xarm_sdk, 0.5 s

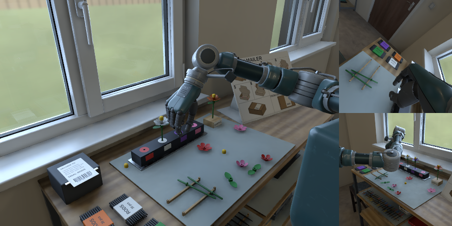R 512 59 971, 6 -2 -100, -31 95 -4, 7, tips 14 31 124, 15 63 126, 6 44 74, -10 40 66, -21 39 59. Base. Camera -43 375 1329, 82 -40 -42, -45 -89 -3
arm.set_servo_cartesian([512.1, 58.8, 971.0, -177.8, 3.0, -161.8])
arm.set_gripper_position(60)
arm.move_thumb(14.4, 31.4, 123.7)
arm.move_index(15.3, 62.9, 125.5)
arm.move_middle(6.3, 43.6, 73.9)
arm.move_ring(-9.9, 40.1, 65.8)
arm.move_little(-21.3, 38.9, 59.2)
base.move(0.0, 0.0, 0.0)

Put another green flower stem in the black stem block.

arm.set_servo_cartesian([480.2, 84.9, 895.4, -178.8, -15.8, -157.0])
arm.move_thumb(14.5, 30.9, 123.7)
arm.move_index(15.6, 63.2, 125.4)
arm.move_middle(6.2, 43.6, 73.8)
arm.move_little(-21.4, 39.4, 58.9)
